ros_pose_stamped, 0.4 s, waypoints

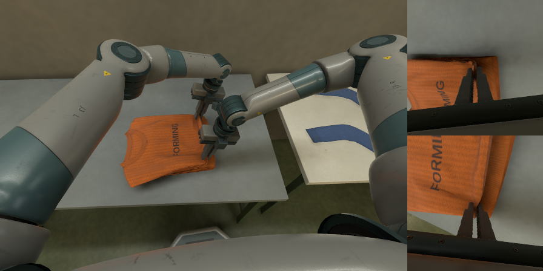R 451 -65 868, 0 31 -95, 2 -95 -31, 9. L 661 -61 867, 0 31 -95, 2 -95 -31, 8. Base. Head -8 55. Camera 128 -12 1483, 56 -8 -82, -14 -99 0
right_pose: {position: {x: 0.4512, y: -0.0650, z: 0.8676}, orientation: {x: -0.988, y: -0.010, z: 0.001, w: 0.156}}
right_gripper: {position: 0.0086}
left_pose: {position: {x: 0.6606, y: -0.0607, z: 0.8671}, orientation: {x: -0.988, y: -0.012, z: 0.001, w: 0.155}}
left_gripper: {position: 0.0085}
base: {forward: 0.0000, left: 0.0000, turn_left: 0.000}
head: {pan: -0.139, tilt: 0.962}

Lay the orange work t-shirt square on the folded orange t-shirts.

right_pose: {position: {x: 0.4508, y: -0.0669, z: 0.8653}, orientation: {x: -0.989, y: -0.011, z: 0.001, w: 0.148}}
right_gripper: {position: 0.0053}
left_pose: {position: {x: 0.6604, y: -0.0624, z: 0.8659}, orientation: {x: -0.989, y: -0.011, z: 0.001, w: 0.149}}
left_gripper: {position: 0.0076}
base: {forward: 0.0000, left: 0.0001, turn_left: 0.000}
head: {pan: -0.132, tilt: 0.961}
